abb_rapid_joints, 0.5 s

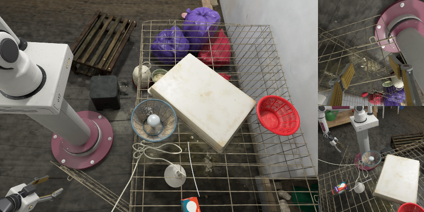R joints 93 73 101 -151 -31 4, 68 -364 552, 27 35 -90, -81 58 -2, 84. Camera 494 -389 1510, 8 43 -90, 100 -1 8
MoveAbsJ [93.2,73.4,100.7,-151.3,-31.0,4.5], vmax, fine, tool0;
g_MoveTo 83.8;

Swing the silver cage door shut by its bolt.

MoveAbsJ [91.3,90.8,87.0,-151.9,-26.1,2.0], vmax, fine, tool0;
